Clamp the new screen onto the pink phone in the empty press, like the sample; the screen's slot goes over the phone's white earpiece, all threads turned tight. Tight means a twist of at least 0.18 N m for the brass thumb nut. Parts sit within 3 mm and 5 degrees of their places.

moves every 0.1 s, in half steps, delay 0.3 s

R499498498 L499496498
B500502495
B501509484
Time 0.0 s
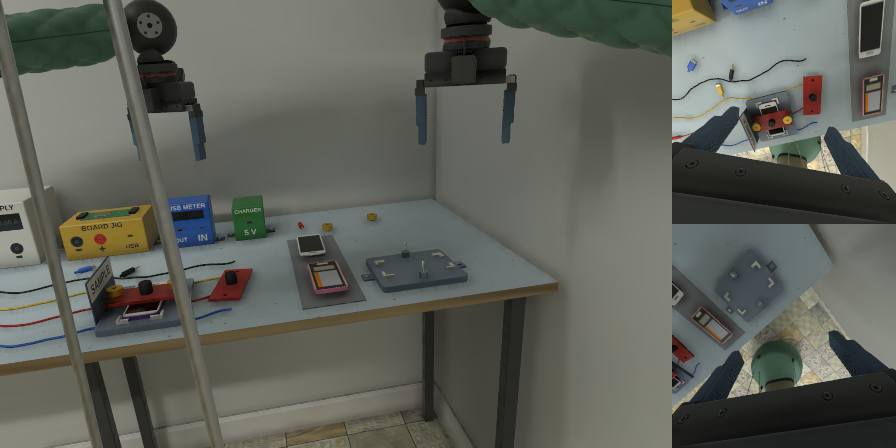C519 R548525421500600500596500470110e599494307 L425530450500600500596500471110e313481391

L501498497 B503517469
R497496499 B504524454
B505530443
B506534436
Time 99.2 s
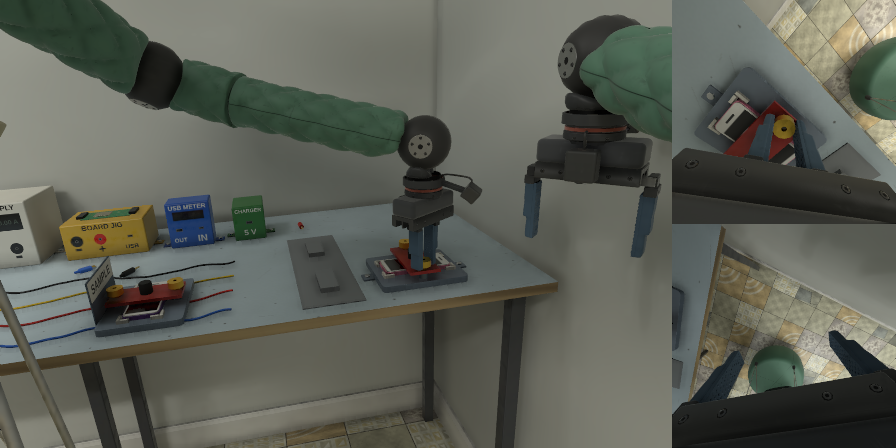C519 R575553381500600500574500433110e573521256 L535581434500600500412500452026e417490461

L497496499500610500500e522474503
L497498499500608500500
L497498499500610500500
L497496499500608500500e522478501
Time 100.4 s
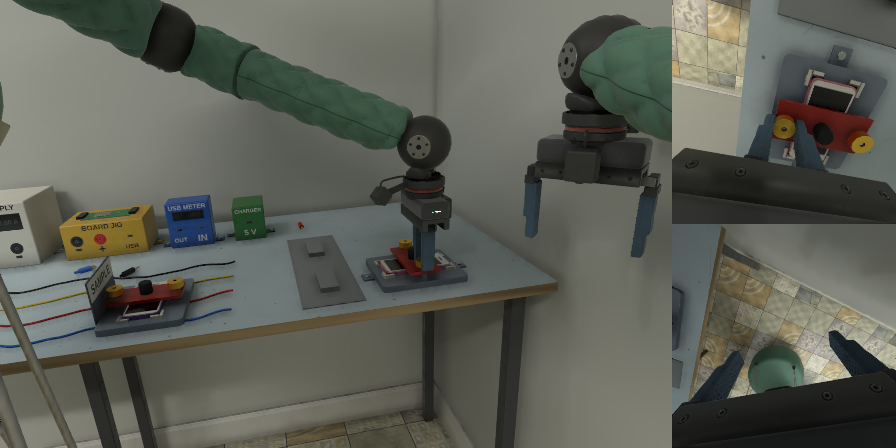C519 R575553381500600500574500433110e573521256 L535581434500600500481500598026e423476465

hold
L498498501500482500500
L498498501500440500500e506516492
L496498501500406500500
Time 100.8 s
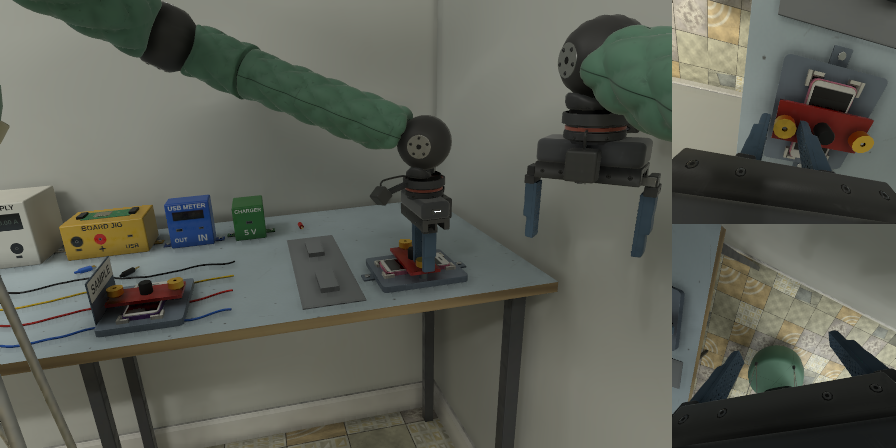C519 R575553380500600500574500433110e574521256 L535581433500600500481500598036e423476465

L496498501500392500500
L496500499500390500500
L497496499500390500500e498530488
L497498499502392499500
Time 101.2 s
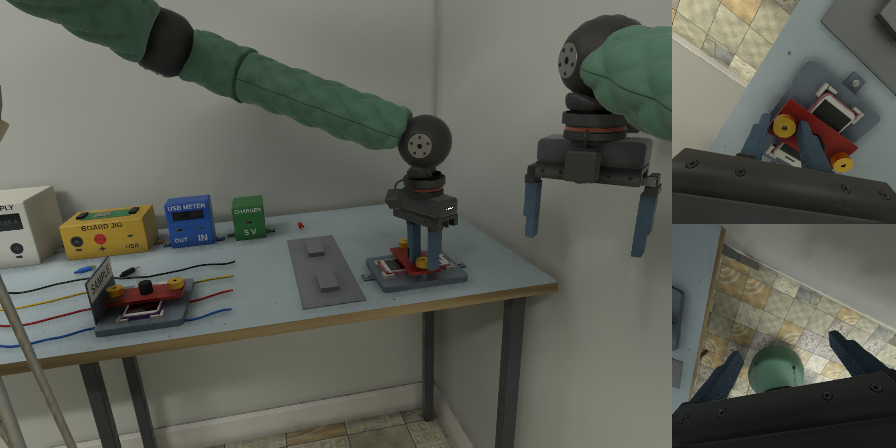C519 R575553381500600500574500433110e573521256 L535581434500600500428500570036e421480464

L500496500502390499500
L496500499500392500500e497534486
L498498501500392500500
L497498499500390500500
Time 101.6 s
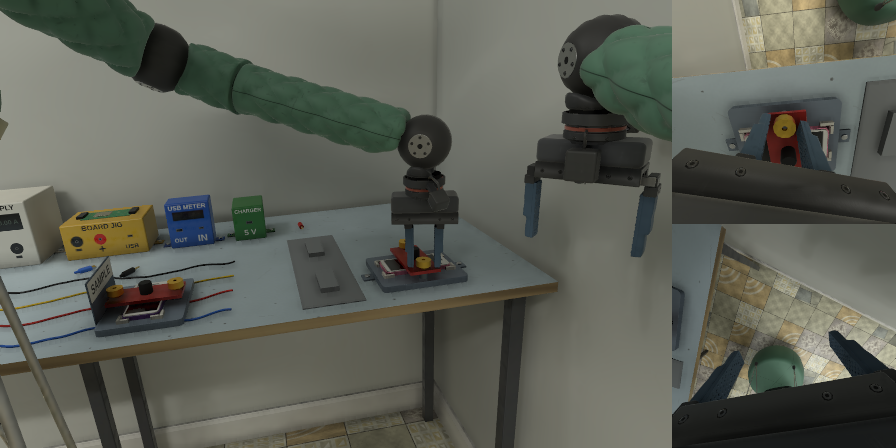C519 R575553380500600500574500433110e573521256 L535581434500600500400500493036e418487462

L497496499500390500500
L496496499500388500500e498536482
L498498501502386499500
L498498501502386499500
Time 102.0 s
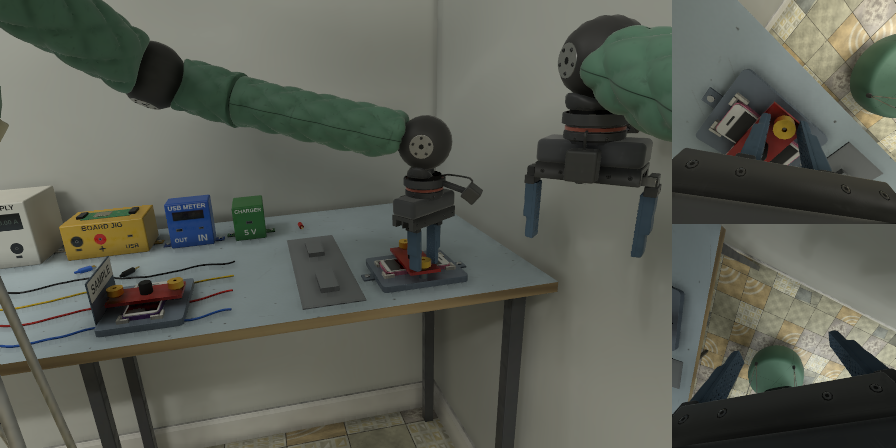C519 R575553381500600500574500433110e573521256 L535581434500600500430500428036e416492460

L497500499500386500500e499540477
L497498499500386500500
L497496499500386500500
L497498499500386500500e499542473
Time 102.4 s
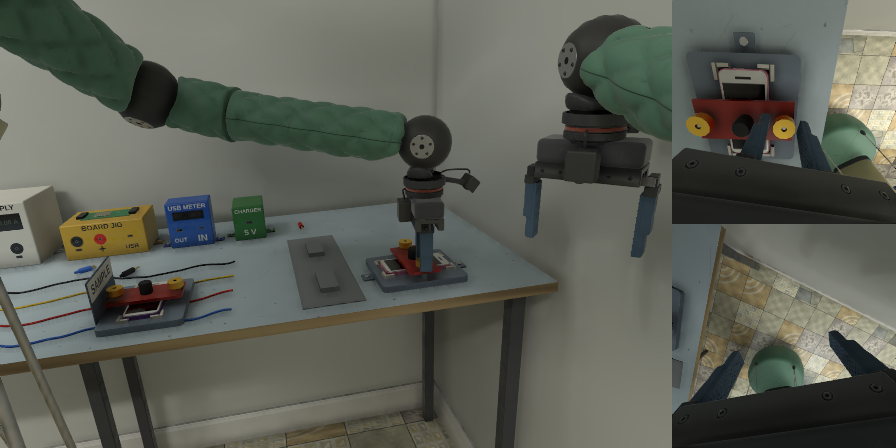C519 R575553380500600500574500433110e573521256 L535581434500600500521500402036e413502456

L497498499502386499500
L497498499502386499500
L497498499500386500500e501542466
L498498501500386500500
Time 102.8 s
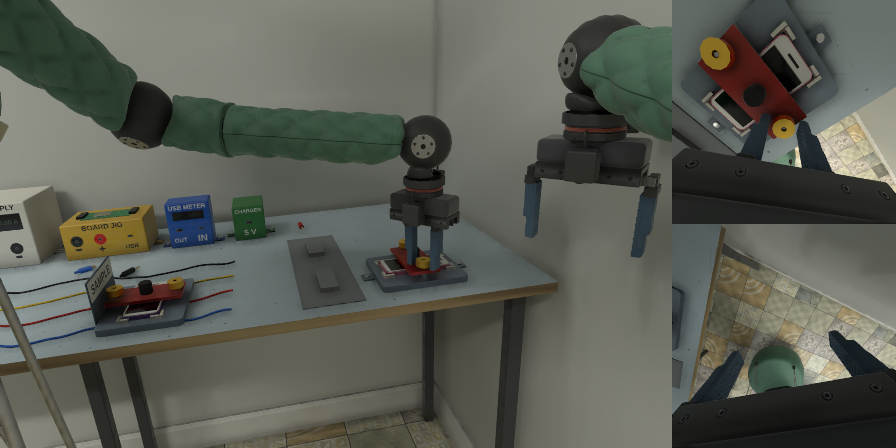C519 R575553381500600500574500433110e573522256 L535581434500600500588500453036e411511450

L498496501502384499500
L497498499502390499500e506544460
L497498499500424500500
L498498501500470500500
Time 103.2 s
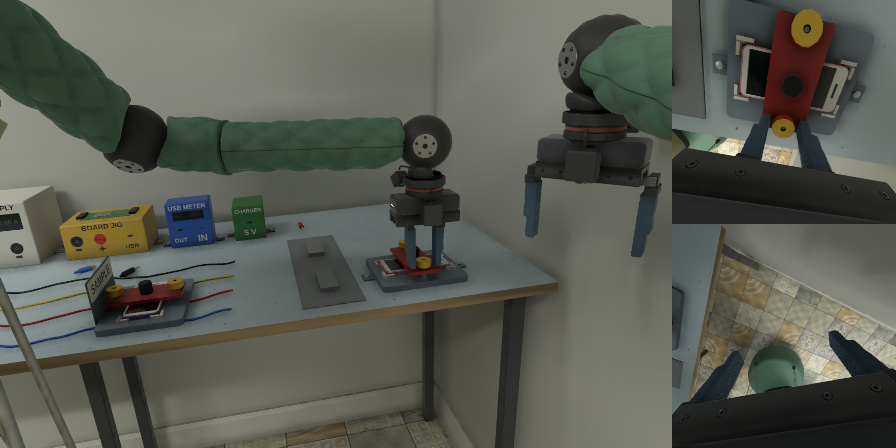C519 R575553381500600500574500433110e573521256 L535581434499600500597501526036e409518445

hold
hold
L497496499502500499465
hold
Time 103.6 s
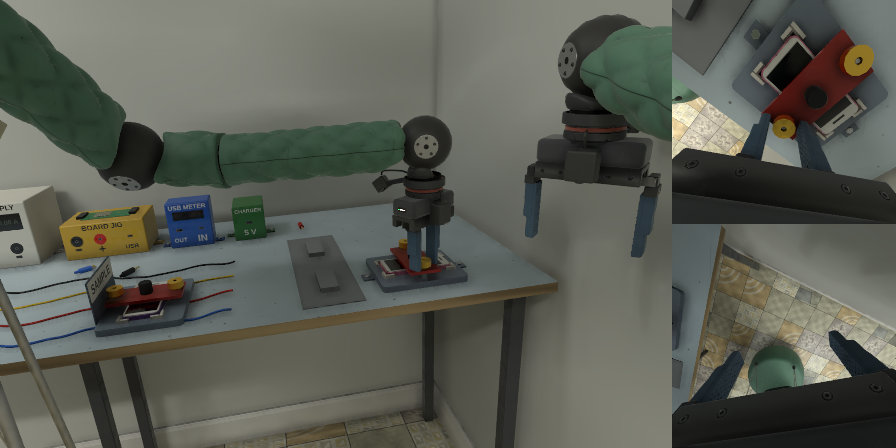C519 R575553381500600500574500433110e573521257 L535581434499600500575501566036e409525439

hold
hold
L498496501499504498500
L498496501499540498500
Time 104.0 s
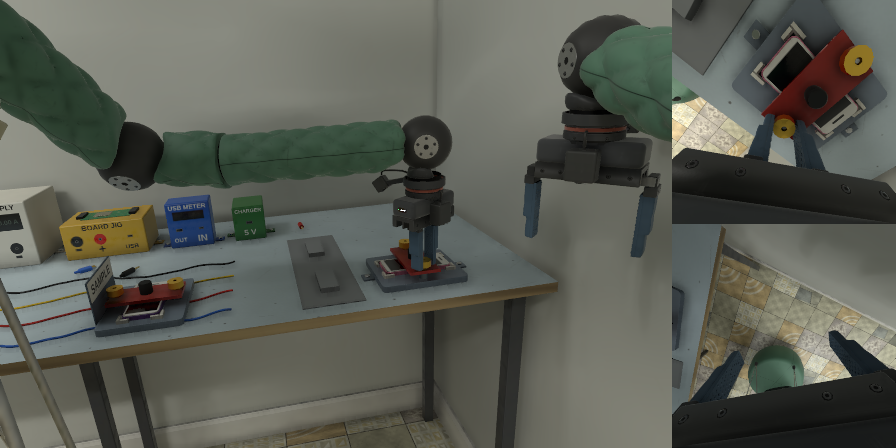C519 R575553381500600500574500433110e573521257 L535581434500600500575500566026e409525439

L498496501500584500500
L498496501500606500500e516454535
L498496501500610500500
L498496501500612500500e517454532
L498496501500612500500
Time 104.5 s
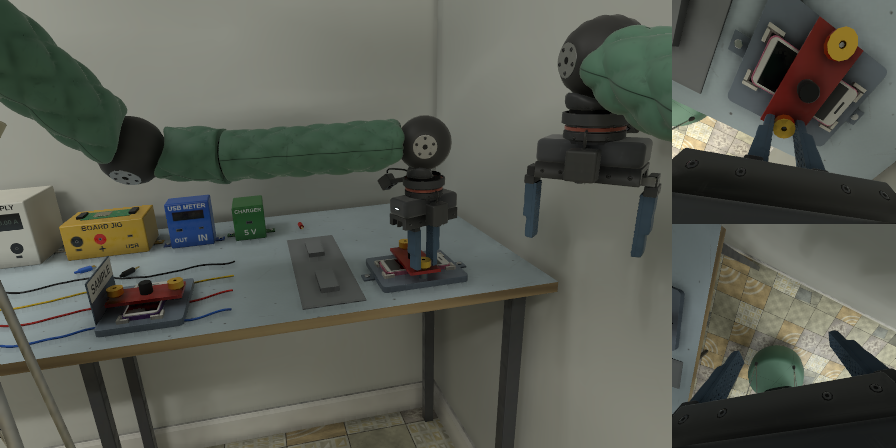C519 R575553381500600500574500433110e573521257 L535581434500600500596500529026e409519445

L498498501500612500500
L498498501500612500500e520456523
L498498501500614500500
L498496501500612500500
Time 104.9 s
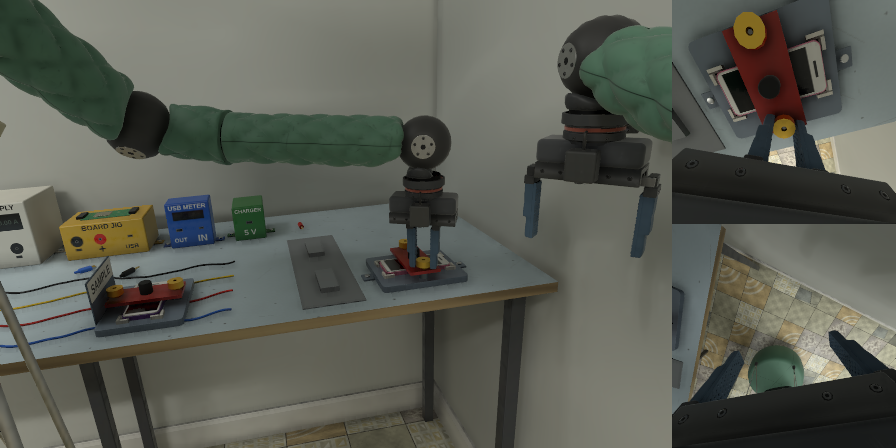C519 R575553381500600500574500433110e573521256 L535581434500600500586500448026e411510451

L498496501500614500500e521462518
L498496501500610500500
L498496501500612500500
L498498501500614500500e523464511
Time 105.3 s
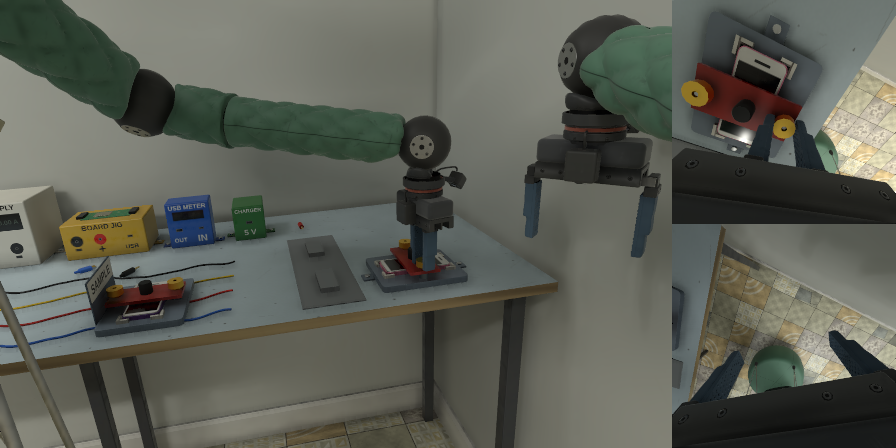C519 R575553381500600500574500433110e573521256 L535581434500600500516500401026e413500456

L499496498500610500500
L497496499500612500500
L497496499499614498500e522470509
L497496499500610500500
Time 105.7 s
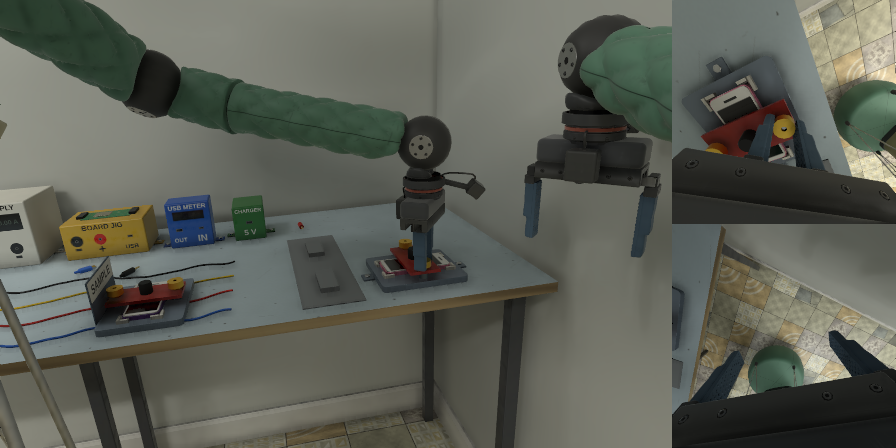C519 R575553381500600500574500433110e573521256 L535581434500600500437500422026e416492460

L497496499500612500500
L497496499500614500500e522474503
L497496499500612500500
L497496499500612500500
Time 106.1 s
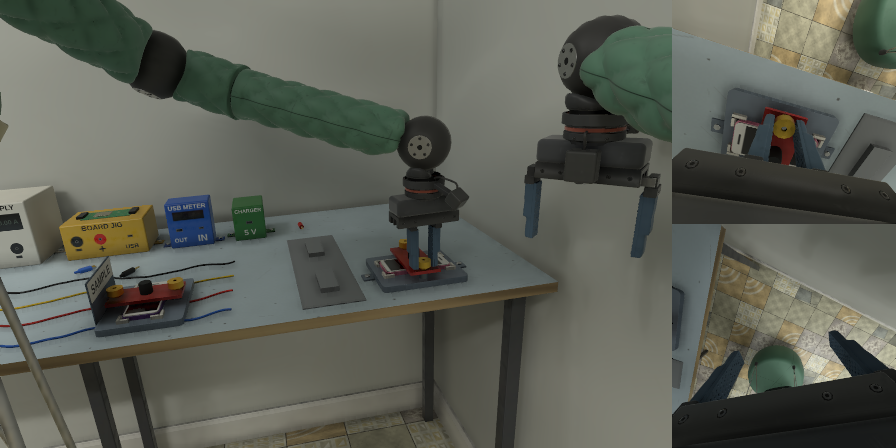C519 R575553381500600500574500433110e573521256 L535581434500600500400500496026e419485463

L497496499500610500500e523476501
L498496501500612500500
L498496501500574500500
L497496499500530500500
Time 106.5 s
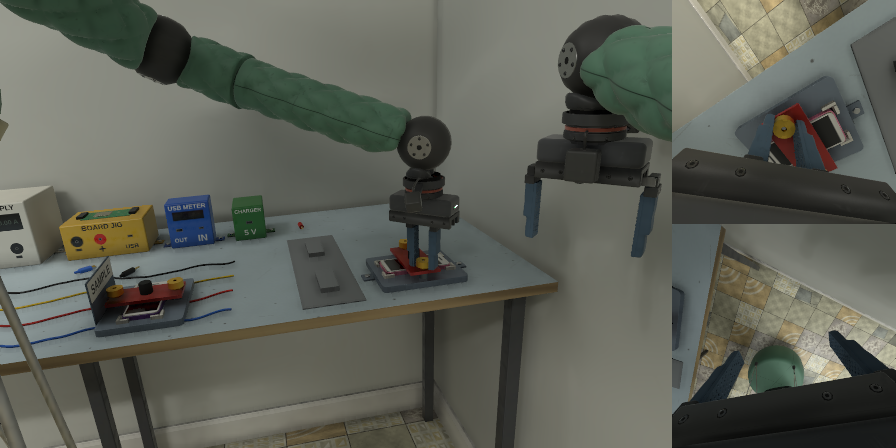C519 R575553380500600500574500433110e573521256 L535581434500600500431500572027e421479464

hold
hold
L497496499500502500515
hold
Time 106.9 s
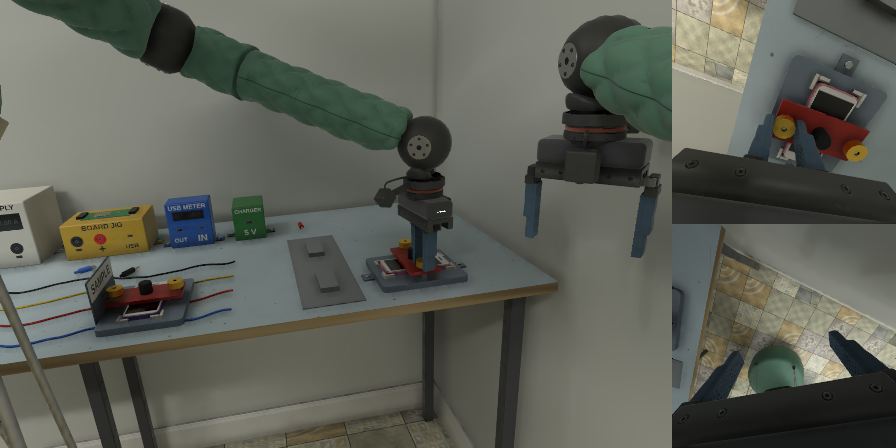C519 R575553381500600500574500433110e573521256 L535581434500600500468500595026e422476465

hold
hold
hold
L496482501
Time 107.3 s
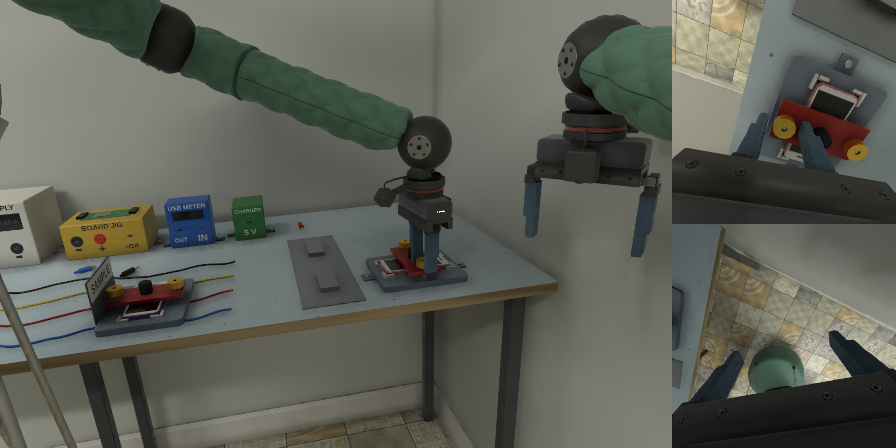C519 R575553381500600500574500433110e573521256 L535581434500600500469500595041e423476465

L497464505499496498500
L494460521499474498500e496486508
L489466542500446500500
L485478551500430500500
L487492551500422500500
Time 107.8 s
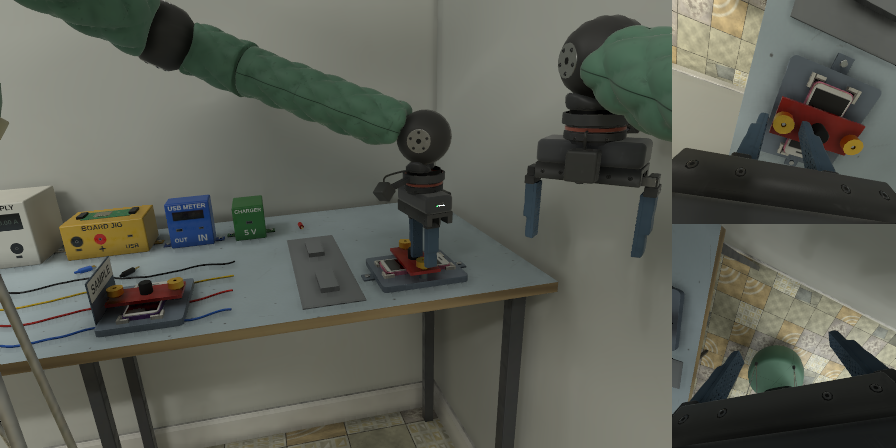C519 R575553381500600500574500433110e573521256 L535578434500600500468500595041e422475465

L488498553500416500500
L488500553500418500500e492516496
L486508553500424500500e494516496
L488518553500434500500e497522492
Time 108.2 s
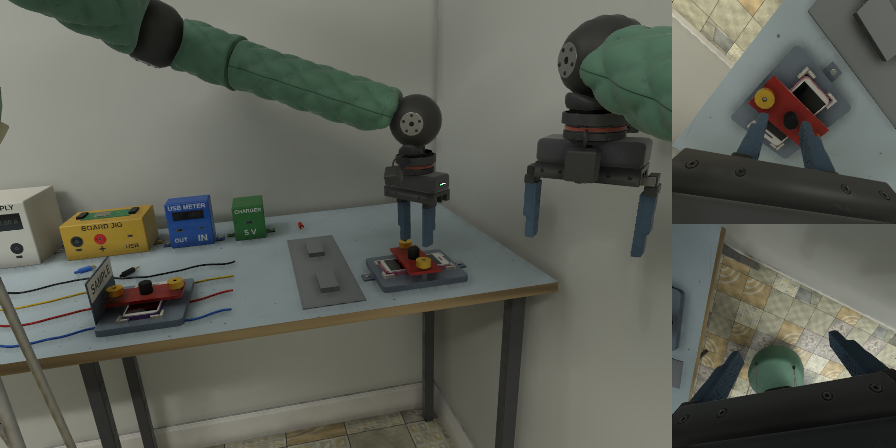C519 R575553381500600500574500433110e573522256 L533573445500600500422500562041e415475468

L490528539500456500500
L494532519
L497524503
hold
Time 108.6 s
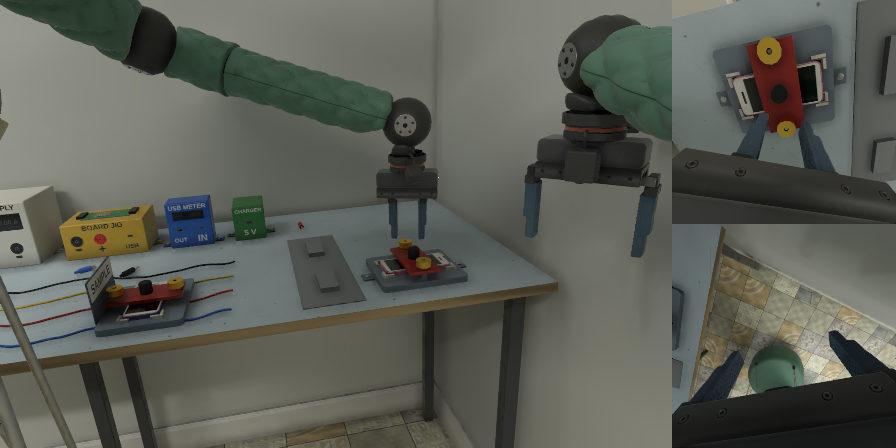C519 R575553380500600500574500433110e573521256 L531577457500600500401500513041e412478467

hold
L497496499
hold
L497498499500498500460
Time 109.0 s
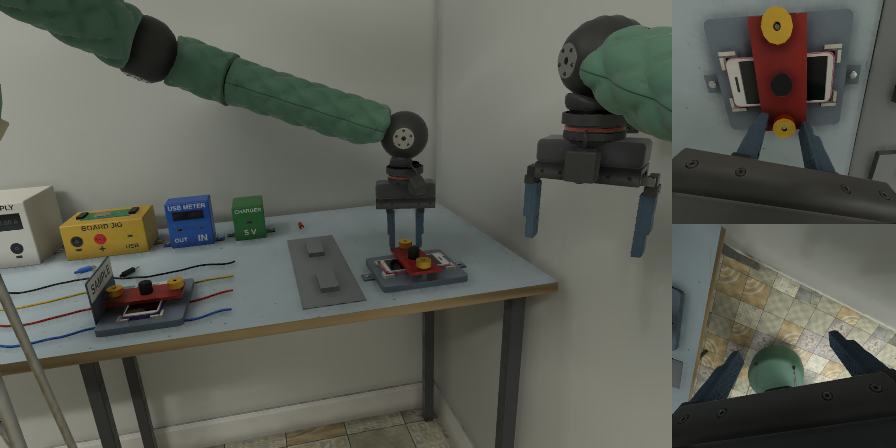C519 R575553381500600500574500433110e573521256 L531581458500600500401500510041e412480467

hold
hold
L498496501
hold
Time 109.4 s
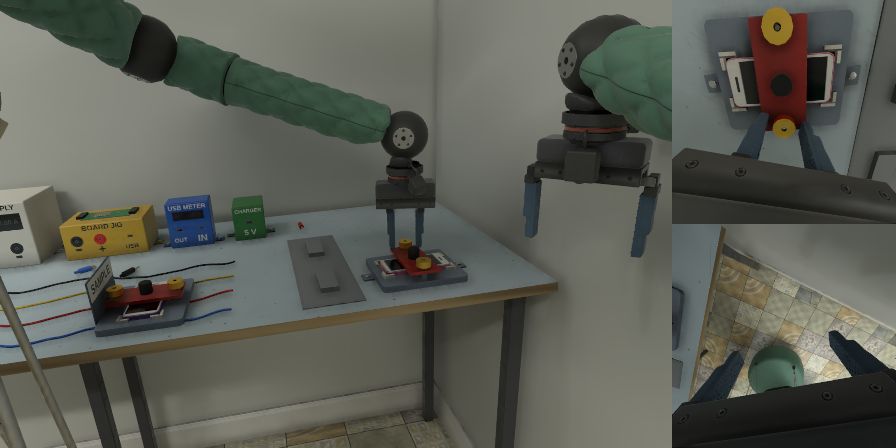C519 R575553381500600500574500433110e573521256 L531581458500600500400500510035e412480466

hold
L498496501500514500500
L498496501500546500500
L497496499500572500500
L497496499499580498500e519488500
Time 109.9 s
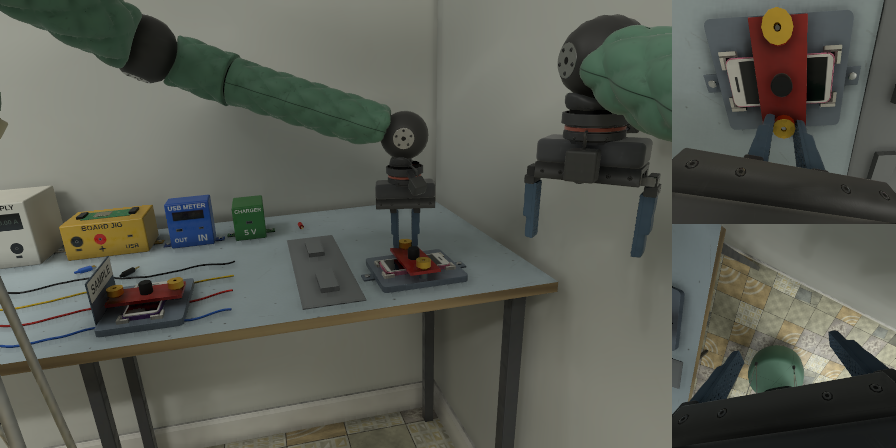C519 R575553381500600500574500433110e573521256 L530581458500600500401500511026e412480467

L497496499499584498500
L497496499500582500500
L497496499500568500500
L497496499500540500500
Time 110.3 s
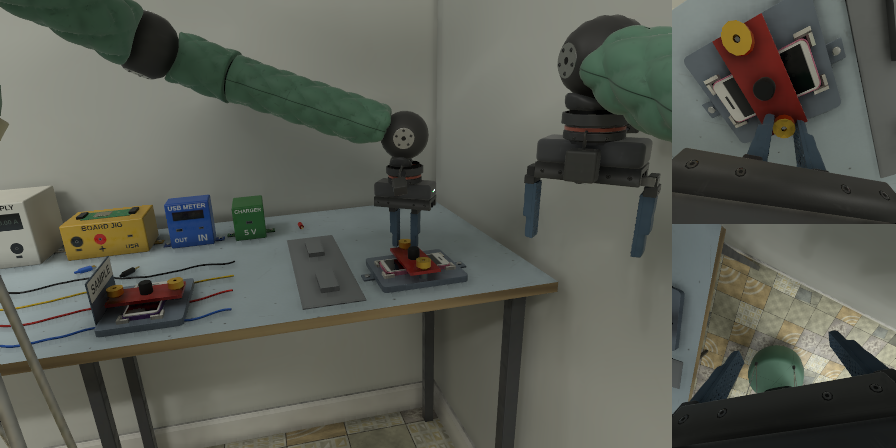C519 R575553381500600500574500433110e573521256 L531581458500600500419500559026e413477467

hold
hold
L497496499500500500514
hold
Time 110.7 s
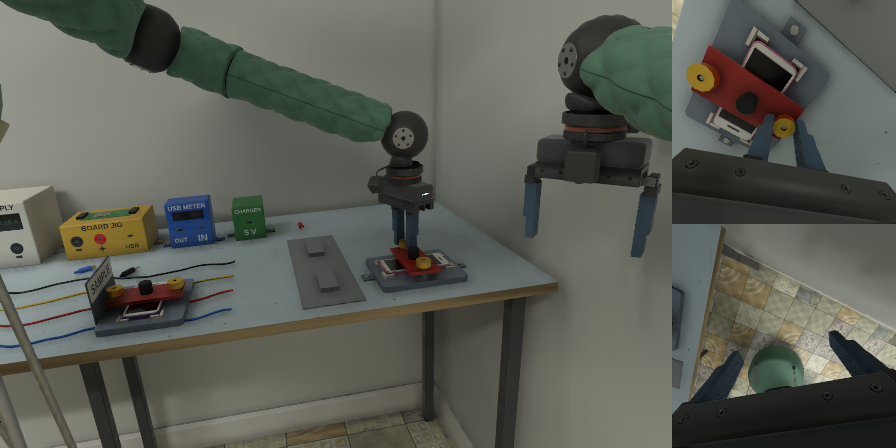C519 R575553381500600500574500433110e573521256 L530581458500600500448500586026e414475468

hold
L498498501
L498498501
L497480499
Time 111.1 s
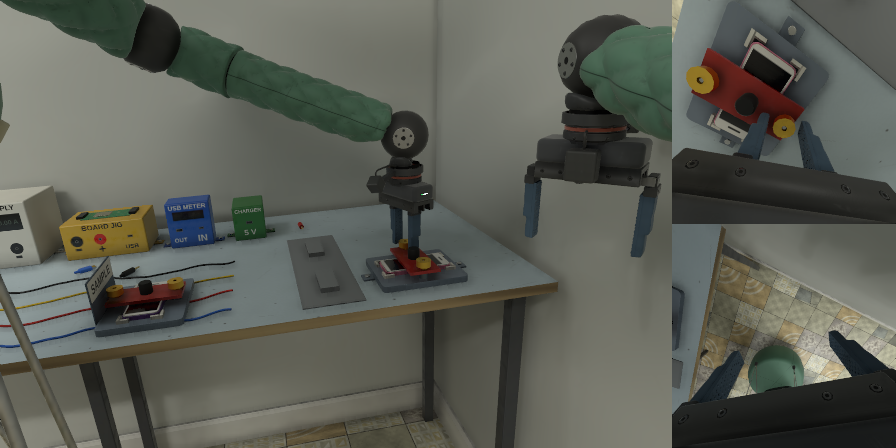C519 R575553381500600500574500433110e573521256 L531581458500600500448500586040e414475468

L497454499e504480505
L491422492e496464512
L483396480e487452517
L471394463
